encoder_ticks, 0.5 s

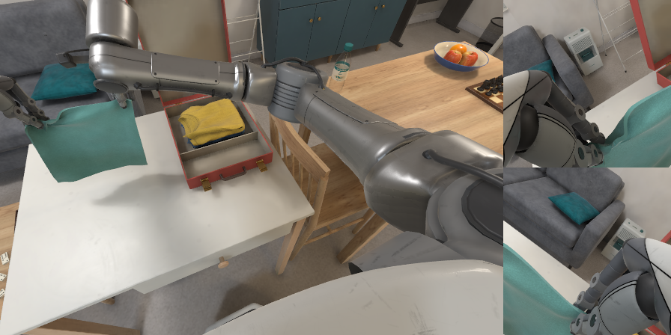R joints 69 23 -55 93 40 -84 69, 718 62 290, -1 13 -99, 99 13 1, 0, tips 16 38 136, 24 54 136, 6 53 136, -11 52 131. L joints 60 64 -54 106 63 -60 53, 720 248 289, -3 -20 -98, -99 14 0, 0, tips 17 -40 135, 27 -55 136, 6 -57 135, -11 -51 131. Torso joints 772. Base. Head -24 53. Camera 124 -28 682, 54 -25 -80, -41 -91 0
2833,2306,1421,3112,2500,1091,2833,0,16,38,136,24,54,136,6,53,136,-11,52,131,2727,2775,1430,3256,2769,1364,2654,0,17,-40,135,27,-55,136,6,-57,135,-11,-51,131,772,0,0,2048,1771,2654

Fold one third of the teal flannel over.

2833,2307,1422,3112,2500,1091,2832,0,20,67,125,21,39,130,6,45,131,-11,52,131,2727,2776,1430,3257,2767,1364,2656,0,20,-65,125,22,-41,130,6,-52,133,-11,-52,131,772,0,0,2048,1771,2654
